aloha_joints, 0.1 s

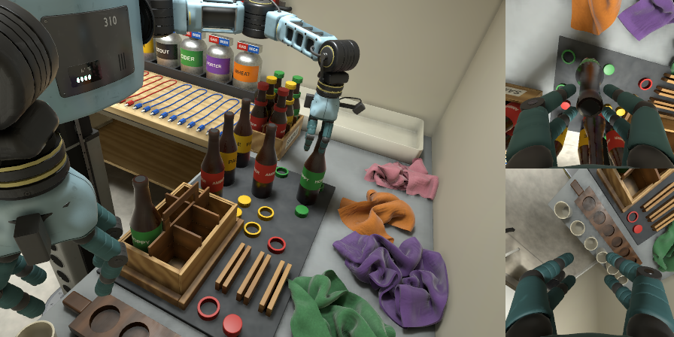R joints 103 75 -86 108 98 -104 -16, 430 -350 311, 0 0 -100, 64 77 0, 43, tips 19 -29 131, 19 30 131, -19 30 131, -19 -29 131. L joints 92 46 -93 82 -88 88 -40, 545 259 207, 0 0 -100, 24 -97 0, 36, tips 19 26 131, 19 -26 131, -19 -26 131, -19 26 131. Torso joints 744. Base. Camera 651 -456 608, -28 76 -59, 90 42 11
[1.603, 0.808, -1.627, 1.436, -1.541, 1.540, -0.704, 0.33, 0.019, 0.026, 0.131, 0.019, -0.026, 0.131, -0.019, -0.026, 0.131, -0.019, 0.026, 0.131, 1.790, 1.304, -1.506, 1.887, 1.709, -1.809, -0.277, 0.39, 0.019, -0.029, 0.131, 0.019, 0.030, 0.131, -0.019, 0.030, 0.131, -0.019, -0.029, 0.131, 0.744, 0.000, 0.000, 0.000]

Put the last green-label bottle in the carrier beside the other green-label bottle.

[1.578, 0.810, -1.635, 1.437, -1.556, 1.509, -0.703, 0.24, 0.019, 0.021, 0.130, 0.019, -0.017, 0.129, -0.019, -0.018, 0.129, -0.019, 0.018, 0.129, 1.790, 1.305, -1.506, 1.887, 1.709, -1.809, -0.277, 0.38, 0.019, -0.029, 0.131, 0.019, 0.030, 0.131, -0.019, 0.029, 0.131, -0.019, -0.030, 0.131, 0.744, 0.000, 0.000, 0.000]
